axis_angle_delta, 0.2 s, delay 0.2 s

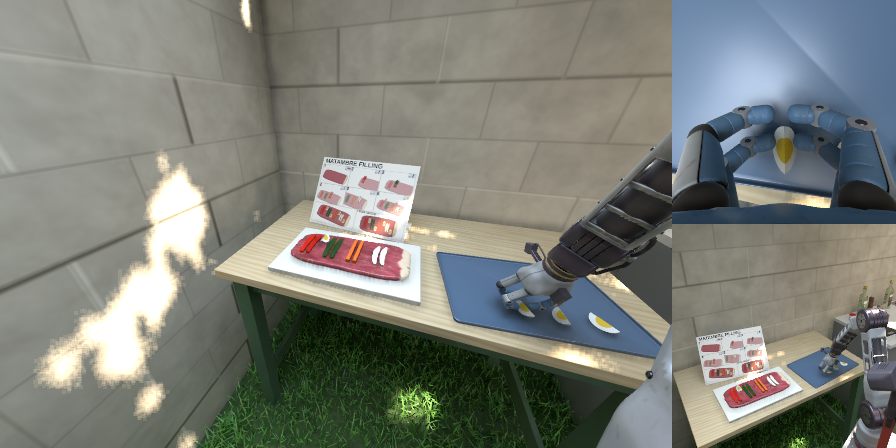R 736 -298 20, 34 -3 -94, -10 -99 -1, 12, tips 18 -16 129, 18 11 128, -18 17 130, -18 -17 130. Base. Camera 333 186 460, 89 -4 -46, -4 -100 0

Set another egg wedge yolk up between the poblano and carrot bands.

position: 0.0 0.0 3.2; rotation: -0.44 -0.40 0.81 0.1; gripper: 1.2; thumb: 0.0 -0.1 0.0; index: 0.0 0.0 0.0; middle: 0.0 -0.5 -0.3; ring: 0.0 0.6 -0.2
base: 0.0 0.0 0.0
